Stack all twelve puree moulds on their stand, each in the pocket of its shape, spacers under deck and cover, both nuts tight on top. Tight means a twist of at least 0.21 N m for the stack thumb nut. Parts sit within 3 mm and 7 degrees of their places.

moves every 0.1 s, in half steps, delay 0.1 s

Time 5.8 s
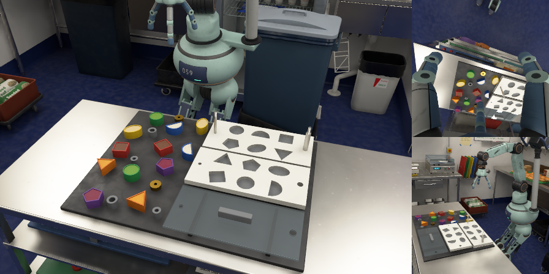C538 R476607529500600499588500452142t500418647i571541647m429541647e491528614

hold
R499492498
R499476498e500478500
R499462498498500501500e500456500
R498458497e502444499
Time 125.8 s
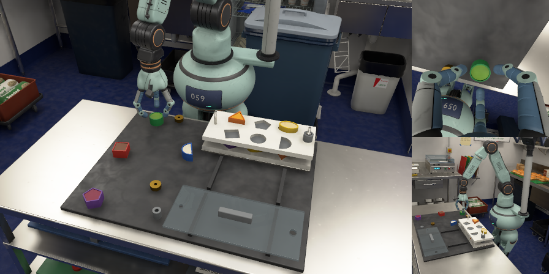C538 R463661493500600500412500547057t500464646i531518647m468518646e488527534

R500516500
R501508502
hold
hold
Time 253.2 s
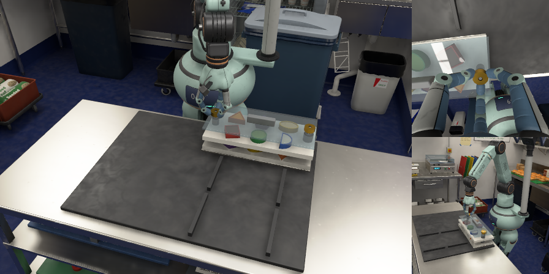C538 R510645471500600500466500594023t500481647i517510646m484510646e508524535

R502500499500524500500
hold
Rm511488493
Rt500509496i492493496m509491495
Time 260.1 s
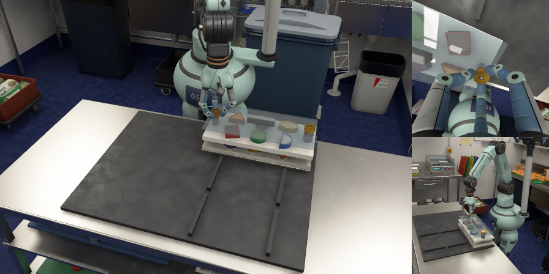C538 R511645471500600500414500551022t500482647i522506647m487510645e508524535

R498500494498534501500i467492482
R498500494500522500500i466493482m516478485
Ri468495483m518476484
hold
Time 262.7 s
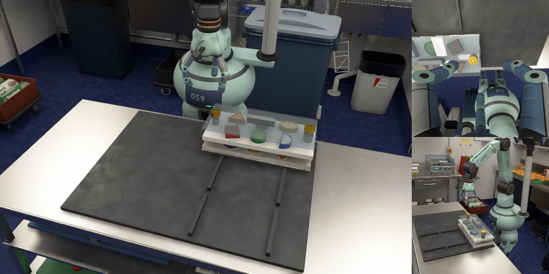C538 R501616474500600499435501576089t500448647i546526647m455526646e506518553

R467474510
R482488503
hold
hold
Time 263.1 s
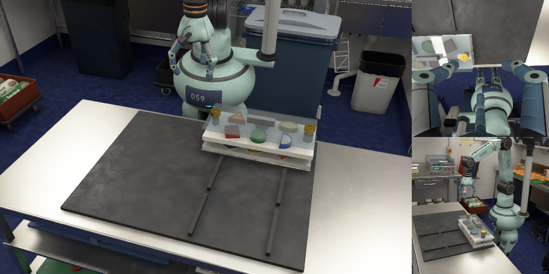C538 R496613475500600500435500576089t500448647i545526647m455526646e505517555

hold
hold
hold
hold
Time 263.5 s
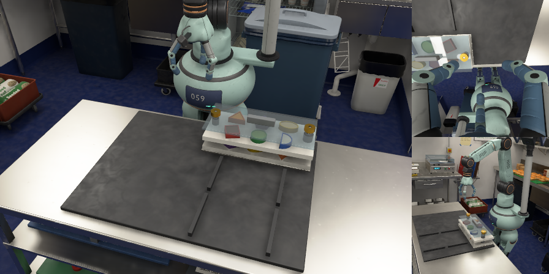C538 R496613475500600500435500576089t500448647i545526647m455526646e505517555

hold
hold
hold
hold
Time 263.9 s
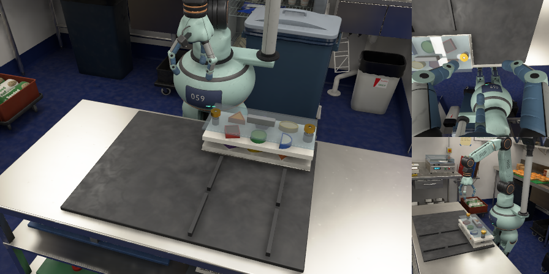C538 R496613475500600500435500576089t500448647i545526647m455526646e505517555

hold
hold
hold
hold
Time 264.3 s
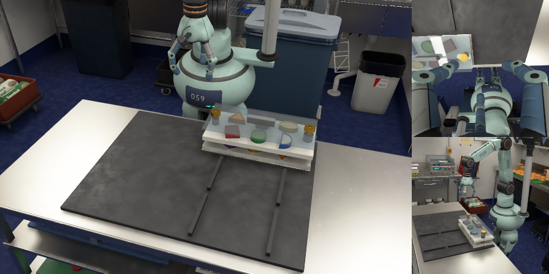C538 R496613475500600500435500576089t500448647i545526647m455526646e505517555

done
